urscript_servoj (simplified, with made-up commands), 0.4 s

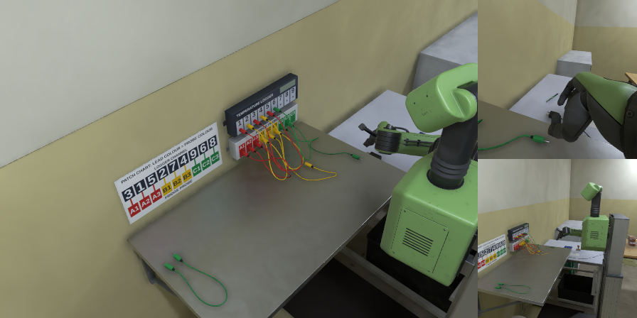R joints -12 60 140 -109 125, 397 -431 109, 54 -19 -82, -5 -98 20, 9, tips 17 30 106, 18 64 108, 6 43 74, -10 41 66. Torso joints 718. Base. Camera -70 692 1030, 54 -53 -65, -75 -66 -8
servoj([-0.2145, 1.0389, 2.4402, -1.9087, 2.1772])
rq_move(231)
set_thumb([0.017, 0.030, 0.106])
set_index([0.018, 0.064, 0.108])
set_middle([0.006, 0.043, 0.074])
set_ring([-0.010, 0.041, 0.066])
set_torso([0.718])
set_base([0.000, 0.000, 0.0000])

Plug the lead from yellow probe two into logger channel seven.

servoj([-0.2164, 1.0399, 2.4416, -1.9102, 2.1790])
set_thumb([0.018, 0.029, 0.106])
set_middle([0.006, 0.044, 0.073])
set_ring([-0.010, 0.041, 0.065])
set_base([0.000, 0.000, 0.2139])
